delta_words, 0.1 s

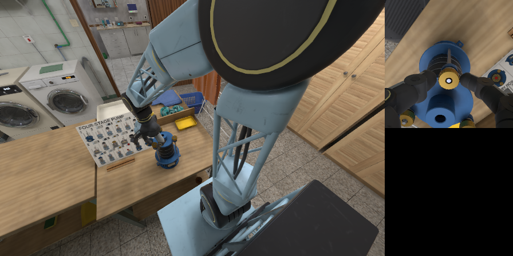R -204 556 404, 1 100 0, -91 1 41, 32, tips 0 -30 175, 30 99 175, 0 26 178, -30 96 175. Base. Camera 1631, 0 73 68, 100 0 0

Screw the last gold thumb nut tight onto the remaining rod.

R left 1 up 1 away 1 ccw 22 open 1t500501500i500512493m500502500r500514493 B500500500
